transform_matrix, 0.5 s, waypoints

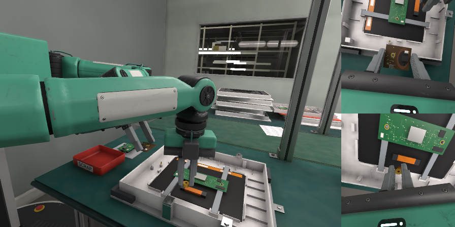R 732 -102 53, 0 1 -100, 99 15 0, 14. L 597 -5 88, 53 -16 -83, -28 -96 1, 55. Base. Camera 745 -466 308, -15 96 -25, 98 17 5
right matrix: -0.150 0.989 -0.001 0.732 0.989 0.150 0.007 -0.102 0.007 0.000 -1.000 0.053; gripper: 0.014
left matrix: 0.803 -0.278 0.527 0.597 -0.228 -0.961 -0.159 -0.005 0.551 0.008 -0.835 0.088; gripper: 0.055
base: 0.000 0.000 0.000

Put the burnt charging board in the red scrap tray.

right gripper: 0.000
left matrix: 0.754 -0.309 0.580 0.448 -0.242 -0.951 -0.191 -0.007 0.610 0.004 -0.792 0.075; gripper: 0.050
